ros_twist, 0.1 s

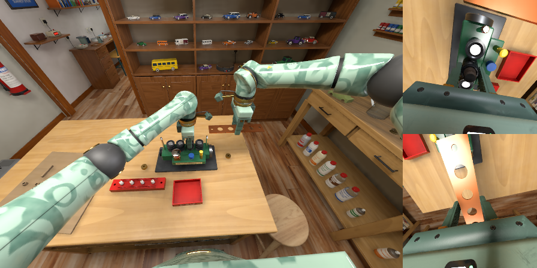R 527 -177 208, -1 0 -100, 100 -3 -1, 45. L 532 22 125, 0 1 -100, -100 2 0, 37. Base. Camera 129 -5 591, 69 -5 -72, -7 -100 0

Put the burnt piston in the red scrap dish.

right_twist: {linear: {x: 0.000, y: 0.000, z: 0.000}, angular: {x: 0.00, y: 0.00, z: 0.00}}
right_gripper: {position: 0.035}
left_twist: {linear: {x: 0.000, y: -0.004, z: -0.002}, angular: {x: 0.00, y: 0.00, z: 0.00}}
left_gripper: {position: 0.000}
cmd_vel: {linear: {x: 0.000, y: 0.000}, angular: {z: 0.00}}
